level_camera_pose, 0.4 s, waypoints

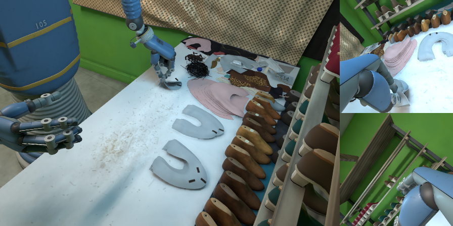R -263 570 529, 84 -2 55, 53 -20 -82, 154, tips 26 -17 196, 37 167 199, 7 168 200, -22 168 194. L 47 838 1092, 2 100 0, -100 2 -3, 0, tips 25 -70 195, 30 -96 198, 11 -72 102, -19 -68 90. Camera 916, 8 72 69, 99 -11 0
R434643382584498555553480418154t500500500i500500500m500500500r500500500 L512710523502600500400502497000t500500500i500500500m500500500r500500500

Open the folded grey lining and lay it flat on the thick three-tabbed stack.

L517695523508600500401508508000t505476490i504525491m500501500
